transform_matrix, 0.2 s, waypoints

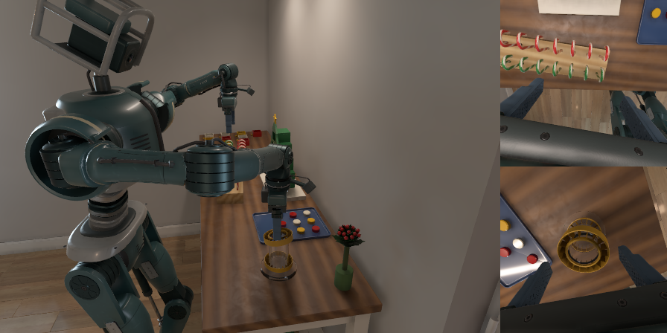R 480 -42 158, 1 0 -100, -9 -100 0, 96. L 298 429 310, 0 0 -100, 0 -100 0, 110. Base. Camera 458 -819 679, -6 91 -40, 100 6 -3
right matrix: 0.996 -0.087 0.011 0.480 -0.087 -0.996 0.003 -0.042 0.011 -0.004 -1.000 0.158; gripper: 0.096
left matrix: 1.000 0.001 -0.004 0.298 0.001 -1.000 -0.002 0.429 -0.004 0.002 -1.000 0.310; gripper: 0.110
base: 0.000 0.000 0.000

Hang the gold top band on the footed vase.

right matrix: 0.996 -0.087 0.010 0.480 -0.087 -0.996 0.002 -0.042 0.010 -0.003 -1.000 0.162
